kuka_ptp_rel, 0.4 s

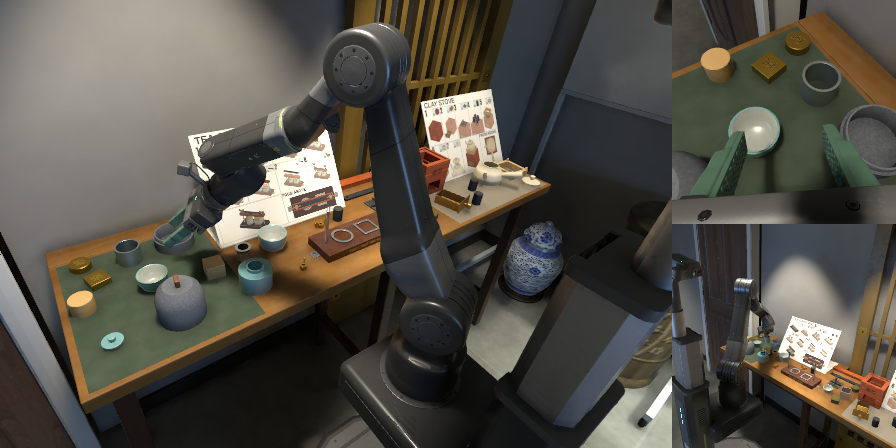R joints -27 33 87 54 29 102, 567 316 931, 38 63 -68, 89 -46 7, 62. Torso joints 378. Base. Camera -211 476 1472, 64 -52 -56, -59 -81 7

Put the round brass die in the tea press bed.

PTP_REL {A1 -6.67, A2 12.32, A3 -17.26, A4 -20.90, A5 3.88, A6 26.39}
